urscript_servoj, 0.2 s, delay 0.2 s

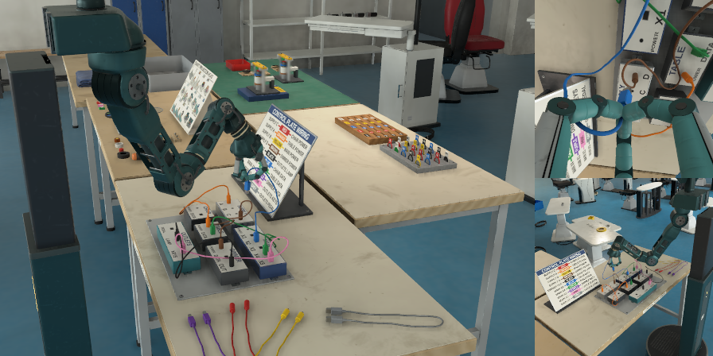R joints -35 24 105 -33 -101 -130, 481 217 1004, 6 10 -99, -89 46 -1, 1, tips 0 -10 137, 6 3 135, -9 5 138. Torso joints 757. Base. Camera -182 -1478 1744, 37 85 -37, 92 -40 0
servoj([-0.6084, 0.4175, 1.8383, -0.5719, -1.7560, -2.2661])
rq_move(253)
set_thumb([0.000, -0.010, 0.137])
set_index([0.006, 0.003, 0.135])
set_middle([-0.009, 0.005, 0.138])
set_torso([0.757])
set_base([0.000, 0.000, 0.0000])

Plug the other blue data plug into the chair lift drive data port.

servoj([-0.7361, 0.2692, 2.0112, -0.2904, -1.5715, -2.5596])
rq_move(255)
set_thumb([0.000, -0.005, 0.134])
set_index([0.004, 0.002, 0.134])
set_middle([-0.002, 0.001, 0.133])
set_base([0.000, 0.000, 0.0001])
